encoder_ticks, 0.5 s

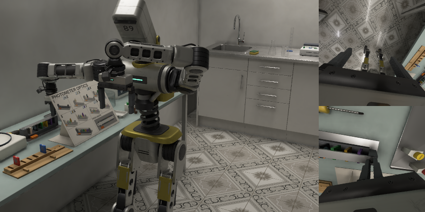R joints 84 72 119 72 84 67 105, -79 -687 892, 0 0 -100, -93 -36 0, 9. L joints 124 29 -101 86 -61 98 -124, 449 126 1215, 0 0 -100, 0 -100 0, 110. Torso joints 473. Base. Camera 1479 832 1639, -84 -44 -32, -46 89 0
3003,2868,3400,2866,3009,2814,3247,9,3461,2382,894,3028,1355,3163,636,110,473,0,0,2048

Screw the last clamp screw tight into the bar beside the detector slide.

2974,2864,3417,2862,3018,2822,3877,0,3461,2382,894,3028,1355,3163,637,110,473,0,0,2048
